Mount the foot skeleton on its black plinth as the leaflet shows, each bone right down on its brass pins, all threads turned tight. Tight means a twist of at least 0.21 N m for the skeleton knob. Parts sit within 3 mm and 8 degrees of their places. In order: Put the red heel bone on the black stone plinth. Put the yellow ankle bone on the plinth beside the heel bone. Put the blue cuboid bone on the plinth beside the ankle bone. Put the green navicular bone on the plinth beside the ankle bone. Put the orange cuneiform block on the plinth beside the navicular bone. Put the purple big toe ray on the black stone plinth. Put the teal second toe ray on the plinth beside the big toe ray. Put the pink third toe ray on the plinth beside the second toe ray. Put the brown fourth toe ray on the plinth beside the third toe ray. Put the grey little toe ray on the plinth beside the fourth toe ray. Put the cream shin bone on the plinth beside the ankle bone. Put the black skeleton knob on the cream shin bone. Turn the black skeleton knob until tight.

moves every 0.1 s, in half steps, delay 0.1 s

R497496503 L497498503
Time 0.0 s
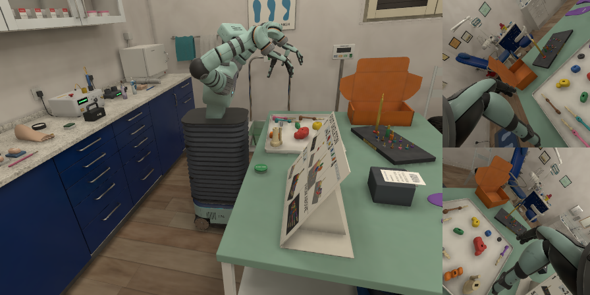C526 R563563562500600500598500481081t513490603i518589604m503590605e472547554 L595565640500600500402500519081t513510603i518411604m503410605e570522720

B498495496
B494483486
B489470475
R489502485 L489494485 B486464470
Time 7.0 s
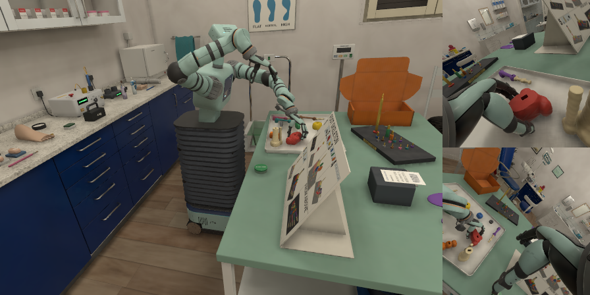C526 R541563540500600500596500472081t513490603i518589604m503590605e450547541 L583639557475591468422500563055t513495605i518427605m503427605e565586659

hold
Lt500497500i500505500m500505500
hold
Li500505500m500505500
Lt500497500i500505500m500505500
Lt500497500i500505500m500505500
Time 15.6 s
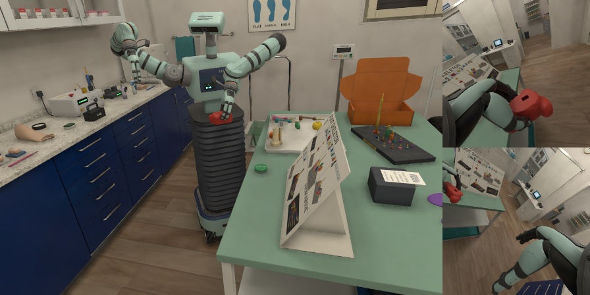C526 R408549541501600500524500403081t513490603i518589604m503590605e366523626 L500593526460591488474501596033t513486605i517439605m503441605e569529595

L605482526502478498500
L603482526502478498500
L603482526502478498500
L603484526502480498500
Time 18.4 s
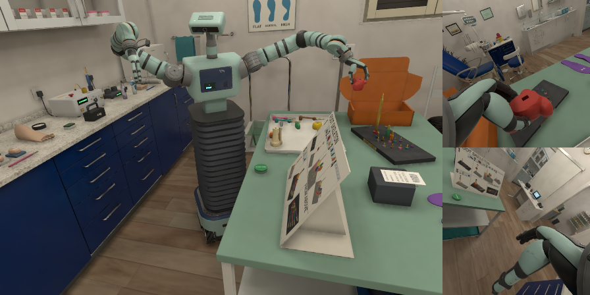C526 R409548541500600500524500403081t513490603i518589604m503590605e366523626 L655577560492591460402499519033t513486605i517439605m503441605e613534654

L597492522500480498500
L590494521498480498500
L580496518498482498500
L566498515500484498500
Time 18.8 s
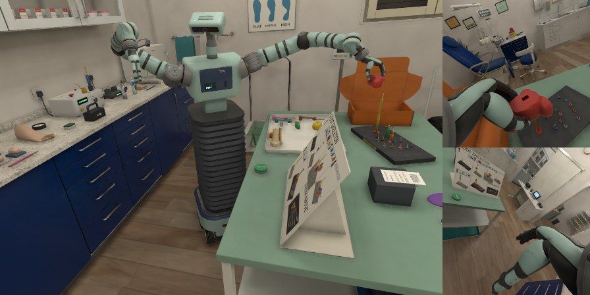C526 R409548541500600500524500403081t513490603i518589604m503590605e366523626 L677577565498591459400499503033t513486605i517439605m503441605e613536648

L553500512500488498500
L535502510498490498500
L519504506
L508502502
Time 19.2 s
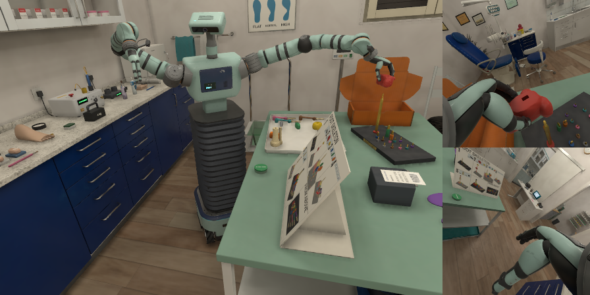C526 R409549541500600500524500403081t513490603i518589604m503590605e366523626 L688578567502591459400500495033t513486605i517439605m503441605e612539640

L500498502500498500500
L496494501500498500500
hold
hold
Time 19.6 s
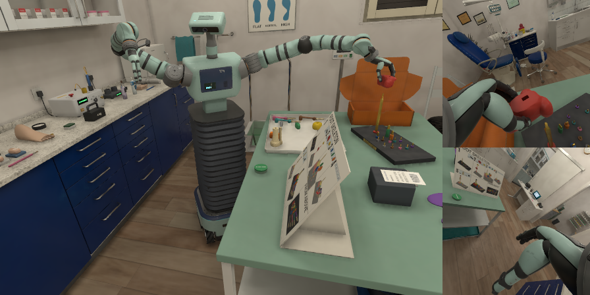C526 R409548542500600500524500403081t513490603i518589604m503590605e366523626 L688578567502591459400500494033t513486605i517439605m503441605e612540638

L498496502
L496498501
L492500500
L490500498498502500500
L490500498
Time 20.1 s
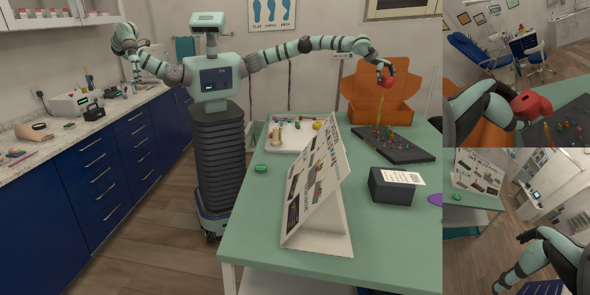C526 R409548541500600500524500403081t513490603i518589604m503590605e366523626 L688579567502591459400500494033t513486605i517439605m503441605e612540638

L490502498t502470491i500520494m500511497
L490500498
L490500498
L490502498498502500500
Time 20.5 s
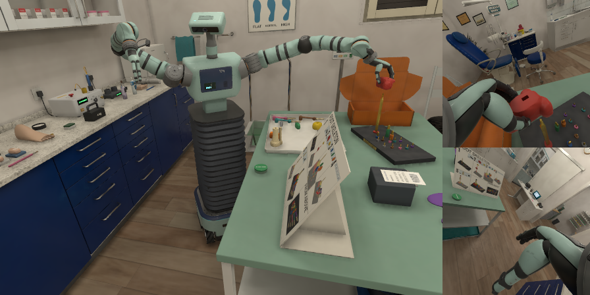C526 R409548541500600500524500403081t513490603i518589604m503590605e366523626 L686580566502591459400500495033t512486605i518439605m503441606e612540639

L490502498
L488502497
L488500497
L491500496498502500500
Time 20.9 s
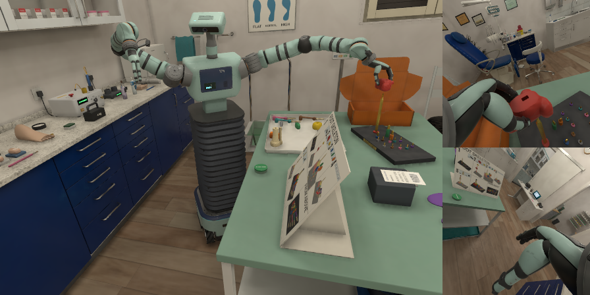C526 R409548542500600500524500403081t513490603i518589604m503590605e366523626 L685582564502591458400500496033t512486605i518439605m503441606e613540640

L491502496
L490502498
L492502500
L494504501
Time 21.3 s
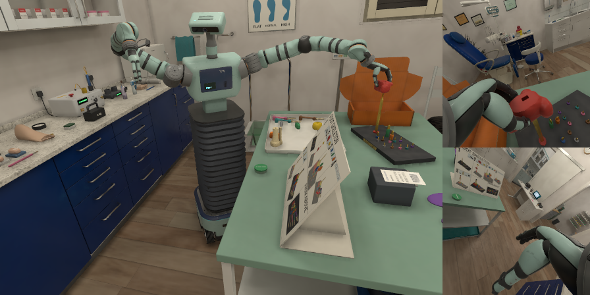C526 R409548541500600500524500403081t513490603i518589604m503590605e366523626 L683583563502590457400500497033t512486605i518439605m503441606e613540641

L498506502
L497506503
L497504503
L498506502
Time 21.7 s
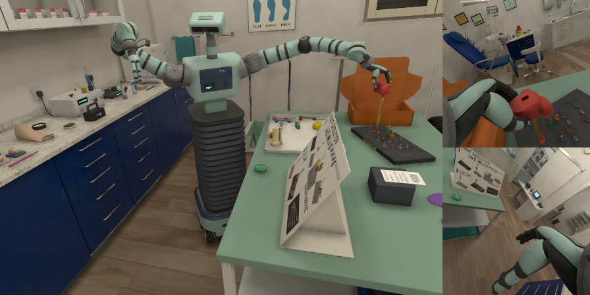C526 R409548541500600500524500403081t513490603i518589604m503590605e366523626 L683586563502590457400500497033t512486605i518439605m503441606e613541641

L498506502
L497504503e499498494
hold
hold
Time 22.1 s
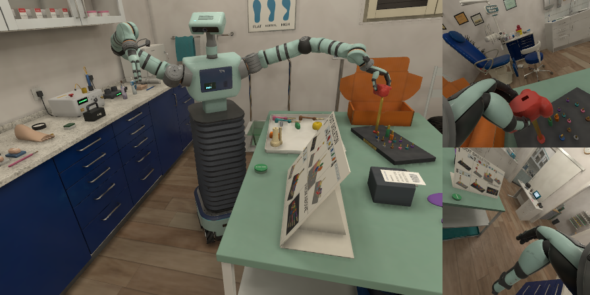C526 R409548541500600500524500403081t513490603i518589604m503590605e366523626 L683588563502590457400500497033t512486605i518439605m503441606e613541640

Lt504470491m501511496
hold
hold
hold
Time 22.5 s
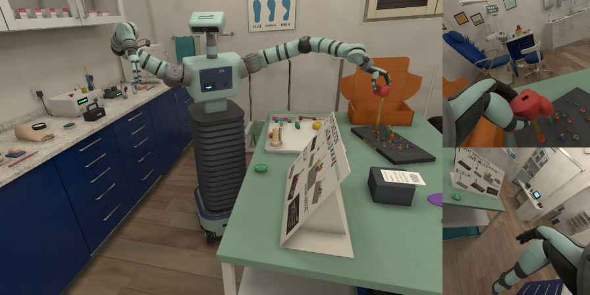C526 R409548541500600500524500403081t513490603i518589604m503590605e366523626 L683588563502590457400500497033t512486605i518439605m503441606e613541640

L496494501
L494494501
L496494501
hold
hold
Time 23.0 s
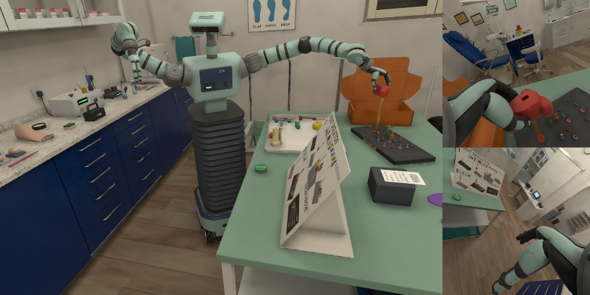C526 R409548541500600500524500403081t513490603i518589604m503590605e366523626 L682588563502590457400500496033t513486605i518439605m503441606e613541640

L497504503
L497516503
L497528503
L497538503
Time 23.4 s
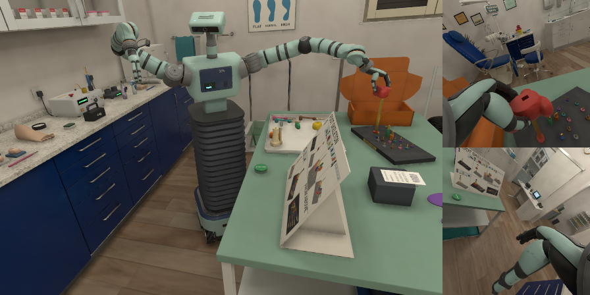C526 R409548541500600500524500403081t513490603i518589604m503590605e366523626 L682590563502590457400500497033t513486605i518439605m503441606e613541640

L497548503
L498556502
L498560502
L498558502
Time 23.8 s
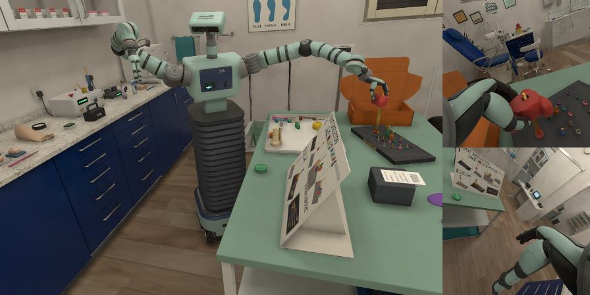C526 R409548542500600500524500403081t513490603i518589604m503590605e366523626 L682602563502590457400500497033t513486605i518439605m503441606e614545639

L498560502
L498560502
L498560502
L498558502
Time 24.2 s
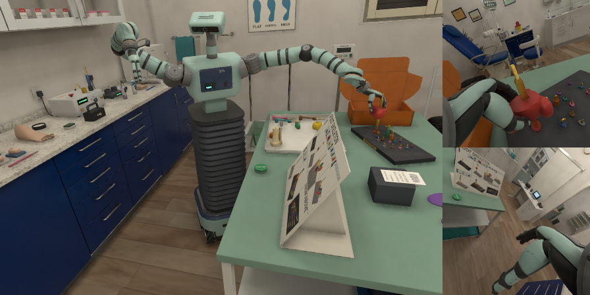C526 R409548542500600500524500403081t513490603i518589604m503590605e366523626 L683616563502590457400500497033t512486605i518439605m503441606e614552636

L498550502
L498542502
L498532502498500500500
L498522502
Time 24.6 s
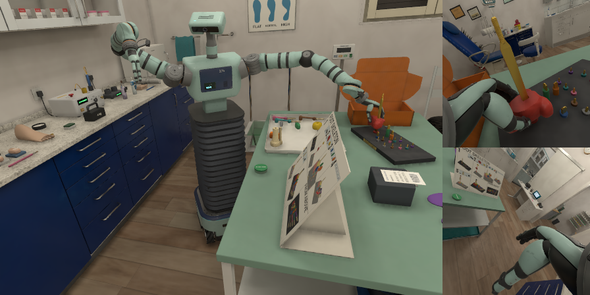C526 R409548542500600500524500403081t513490603i518589604m503590605e366523626 L683629563501590457400500497033t512486605i518439605m503441606e614559633

L496512501
L498504502
hold
hold
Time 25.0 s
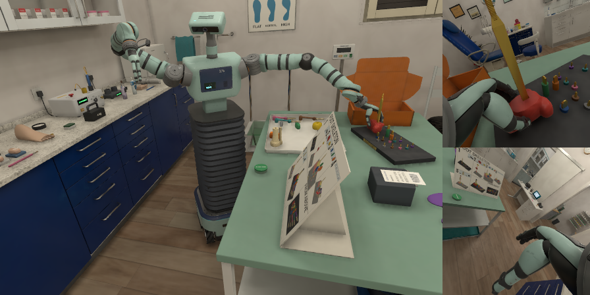C526 R409548542500600500524500403081t513490603i518589604m503590605e366523626 L683633563502590456400500497033t512486605i518439605m503441606e614562632

hold
Lt503477494i499515496m500509497
Lt501492499i500505499m500503499
Lt500501500i500499500m500499500
Lt500501500i500499500
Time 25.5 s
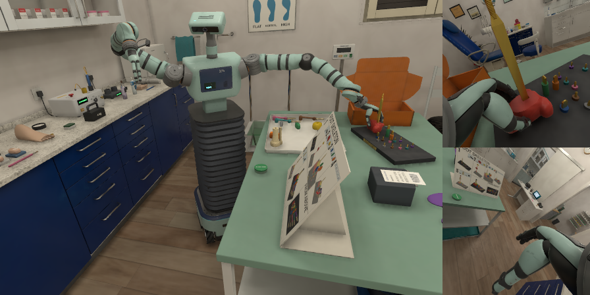C526 R409548542500600500524500403081t513490603i518589604m503590605e366523626 L683633563502590456400500497036t512488605i518438605m503440606e614562632

Lt500501500i500498500m500498500
Lt500502500i500498500m500498500
L498498502t500504500i500495500m500493500
Li500494500m500492500
L498496502t501501500i500496500m500494500
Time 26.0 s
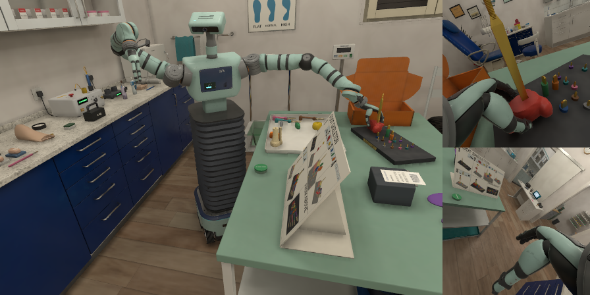C526 R409549541500600500524500403081t513490603i518589604m503590605e366523626 L682633563502590456400500497046t512491605i518433605m503433606e614562632

Li500499500
L497494503
L498486508t500499500
L499474514
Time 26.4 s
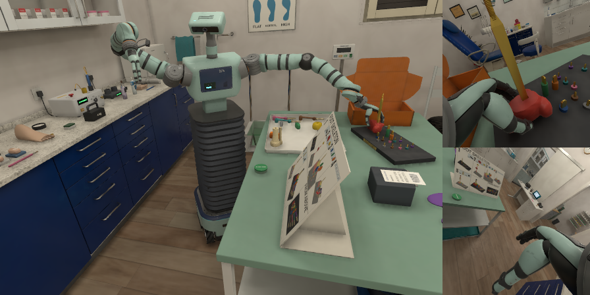C526 R409549541500600500524500403081t513490603i518589604m503590605e366523626 L682633563502590456400500497047t513491605i518431605m503431606e614562632

L498462518e504468517
L495454521500498500500e503460521
L486456525500488502500
L476460525500478502500t500503500i500497500m500498500
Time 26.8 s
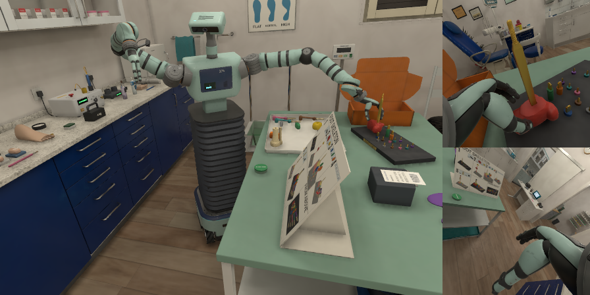C526 R409548541500600500524500403081t513490603i518589604m503590605e366523626 L682625567503590456400500495047t513490605i518431605m503431606e615555636

L466472523500470500500t500505500i500494500m500495500e499468520
L457480519500466500500i500495500e501482521
L453486516500462500500
L451490515500462500500
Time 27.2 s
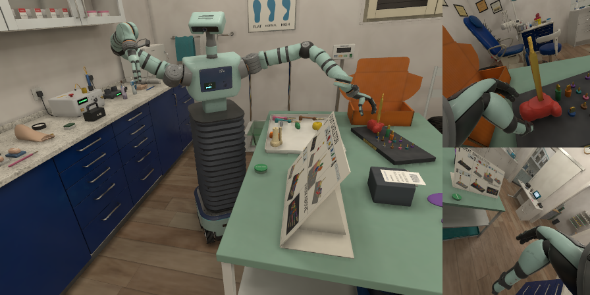C526 R409548542500600500524500403081t513490603i518589604m503590605e366523626 L673619572514590458405500468056t513495605i518426605m503426606e615547642

L451494515500464500500
L452494514500462500500
L450496513500462500500
L450496513500462500500
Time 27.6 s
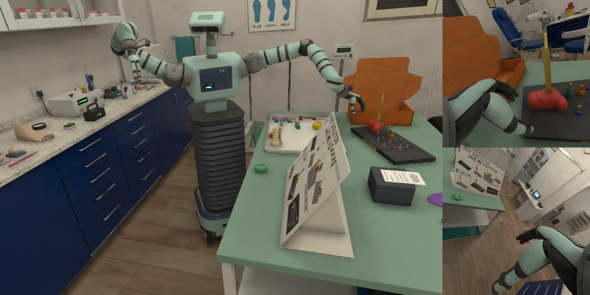C526 R409549542500600500524500403081t513490603i518589604m503590605e366523626 L665618574525589462416500446056t513495605i518426605m503426606e614544641

L450496513500464500500
L450498513500462500500
L450500513500462500500
L450500513500462500500
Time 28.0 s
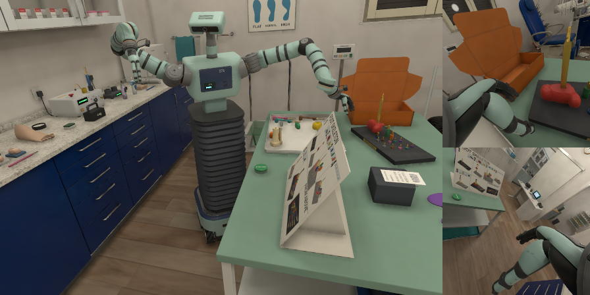C526 R408549541500600500524500403081t513490603i518589604m503590605e366523626 L654618577535589469435500424056t513495605i518426605m503426606e612543636

L450500511500462500500
L450502511500462500500
L452502514500462500500
L452502514502462500500
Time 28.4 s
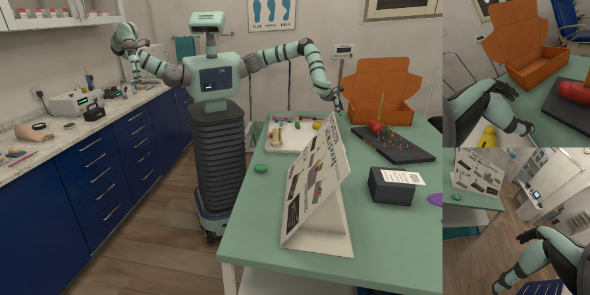C526 R408549541500600500524500403081t513490603i518589604m503590605e366523626 L644619580543588480458499409056t513495605i518426605m503426606e610542630

L450502511502462500500
L452504512500462500500
L452504512500462500500
L452504512500464500500
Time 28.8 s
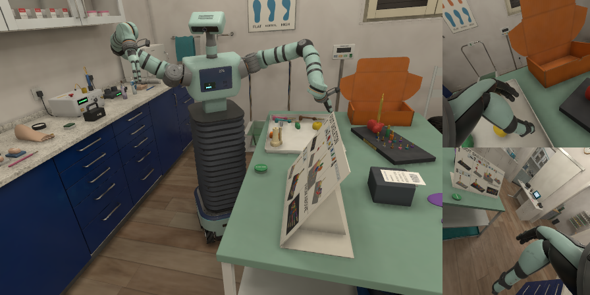C526 R408549541500600500524500403081t513490603i518589604m503590605e366523626 L632620583548588494489500401056t513495605i518426605m503426606e607543623

L452506514500464500500
L454508514502462500500
L456508514502462500500
L456510512500462500500
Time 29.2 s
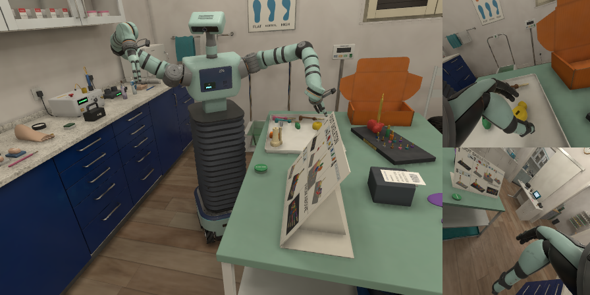C526 R408549541500600500524500403081t513490603i518589604m503590605e366523626 L623621586549587507514500401056t513495605i518426605m503426606e606545621

L460512513500466500500
L466512513500470500500
L475514513500474500500
L483514511500478500500
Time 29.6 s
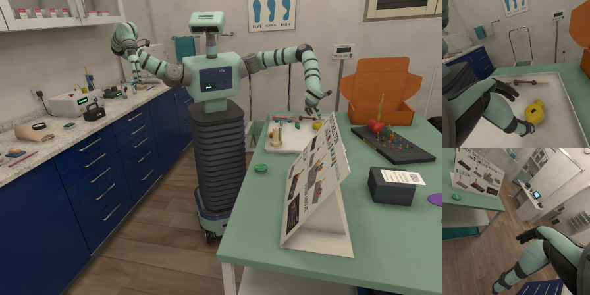C526 R408549541500600500524500403081t513490603i518589604m503590605e366523626 L615625589546587520540500408056t513495605i518426605m503426606e606550619

L492510508500486500500
L499508506500490500500
hold
hold
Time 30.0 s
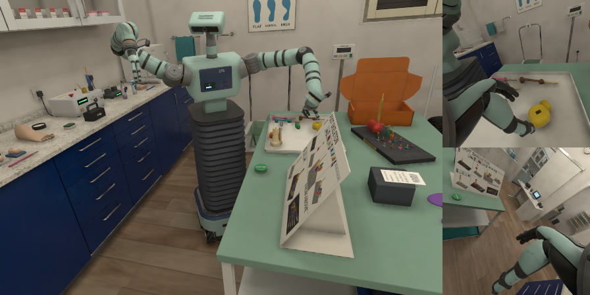C526 R408549541500600500524500403081t513490603i518589604m503590605e366523626 L614627590544587524547500412056t513495605i518426605m503426606e606552619

L499498504
hold
L502500502
L507510506
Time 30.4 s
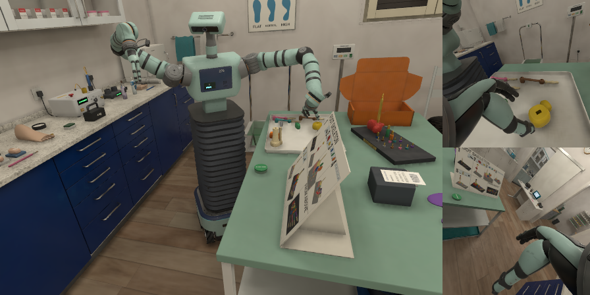C526 R408549541500600500524500403081t513490603i518589604m503590605e366523626 L614627590544587523547500412056t513495605i518426605m503426606e606552619

L512522509
L516530512500502500500
L520534513
L520532513
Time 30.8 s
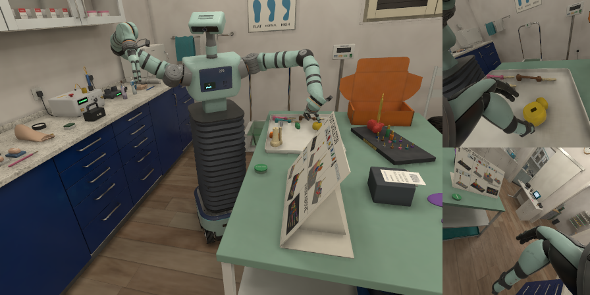C526 R408549541500600500524500403081t513490603i518589604m503590605e366523626 L616633592544587523547500412056t513495605i518426605m503426606e607555619

L516528512500500500500
L512522509
L508516508
L505510505
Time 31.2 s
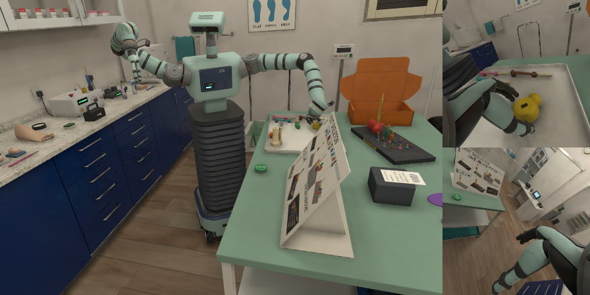C526 R408549541500600500524500403081t513490603i518589604m503590605e366523626 L620639594544587524547500412056t513495605i518426605m503426606e607559619

L503504503
L502500502
hold
hold
hold
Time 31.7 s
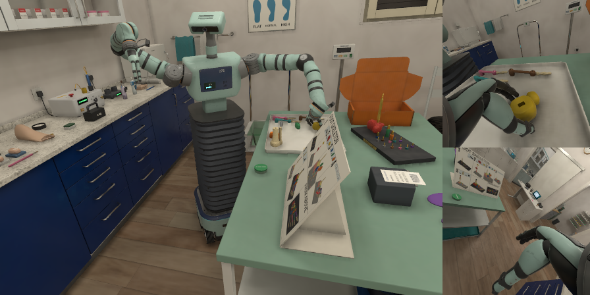C526 R408549541500600500524500403081t513490603i518589604m503590605e366523626 L621641594544587524547500412056t513495605i518426605m503426606e607560619

hold
L502498502
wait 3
Lt500496500i500505500m500505500
hold
Li500505500m500505500
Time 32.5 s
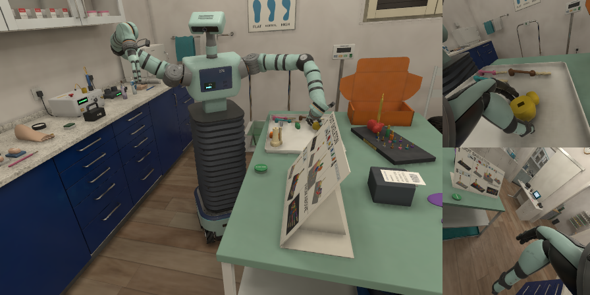C526 R408549541500600500524500403081t513490603i518589604m503590605e366523626 L621641594544587524547500412055t513495605i518427605m503427606e607560619

Lt500496500i500505500m500505500
Li500505500m500506500
L498498500t500496500i500505500m500506500
Lt500496500i500505500m500506499
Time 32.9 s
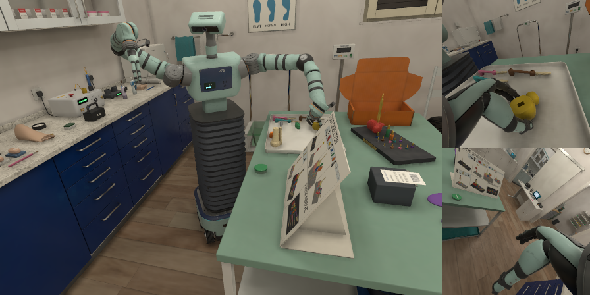C526 R408549541500600500524500403081t513490603i518589604m503590605e366523626 L621641594544587524547500412043t513490605i518434605m503434606e607560619

L500496502t500496500i500505500m500506500
Lt500499500i500501500m500501500
Lt501488498i500506499m501503499
Lt501476495i500513497m501507497
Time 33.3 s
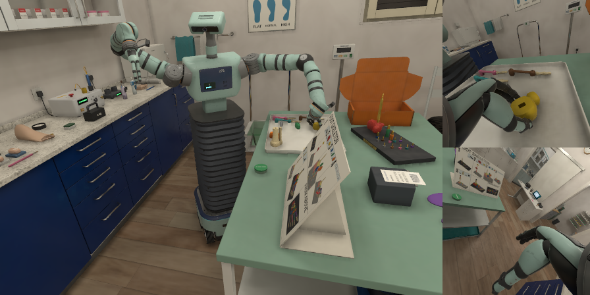C526 R408549541500600500524500403081t513490603i518589604m503590605e366523626 L621641594544587524547500412038t513489605i518437605m503439606e607560619

L500496502t502469491i499518495m500510496
L500484502t502471492i499518495
L500472502500502500500t503470491i499521494m500513496
L500460502500506500500
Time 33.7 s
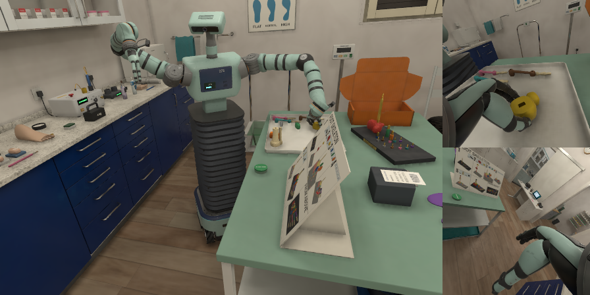C526 R409549541500600500524500403081t513490603i518589604m503590605e366523626 L621639594544587523546500411035t513486604i517438605m503438605e608558620

L502448502500512500500
L506442499500522500500
L515440497500532500500
L520440494500536500500
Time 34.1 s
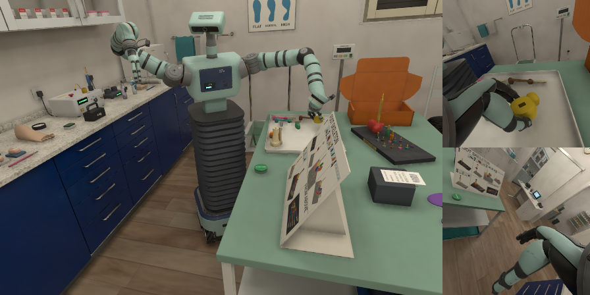C526 R408549541500600500524500403081t513490603i518589604m503590605e366523626 L622629594546587518537500407035t513486605i517439605m503439605e608552622

L525442491502538500500
L531446489502538498500
L534448487500536498500
L538450486500536500500
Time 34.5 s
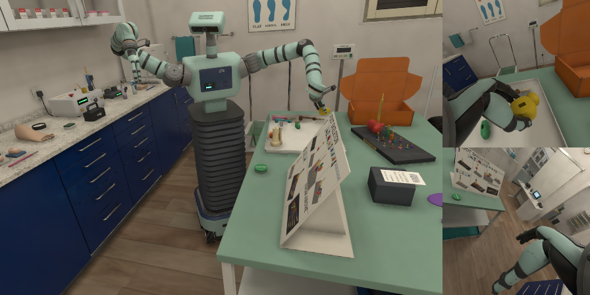C526 R408549541500600500524500403081t513490603i518589604m503590605e366523626 L628616590550587503506500400035t513486605i517439605m503439605e608540627

L540452487500538500500
L540454487500538498500
L540456485500538498500
L543456483498536498500
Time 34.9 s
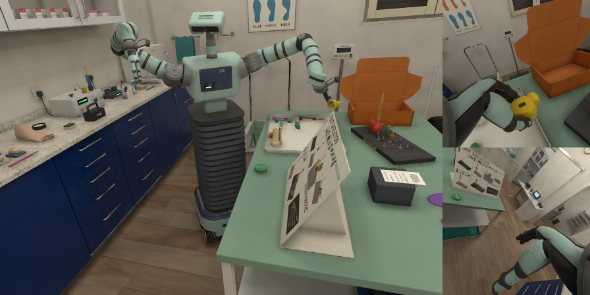C526 R408549541500600500524500403081t513490603i518589604m503590605e366523626 L636607587548587491480500402035t513486605i517439605m503439605e608536632

L545458484498536498500
L547460484500538500500
L547460482500538500500
L547462482498538498500
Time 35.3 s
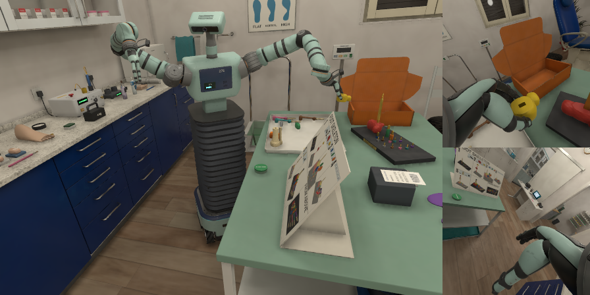C526 R408549541500600500524500403081t513490603i518589604m503590605e366523626 L646599582544587477453500412035t513486605i517439605m503439605e609533639

L547462482498538498500
L550462481498538500500
L550464481498536500500
L552466481498536500500e509514525
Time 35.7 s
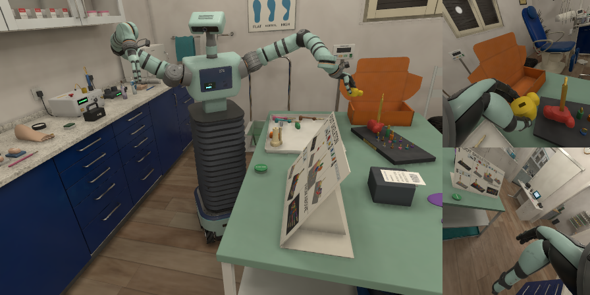C526 R409549542500600500524500403081t513490603i518589604m503590605e366523626 L658590577534587464427500431035t513486605i517439605m503439605e612533647

L552466479498538500500
L552468479498538500500
L552468479498538500500
L554470480498538498500
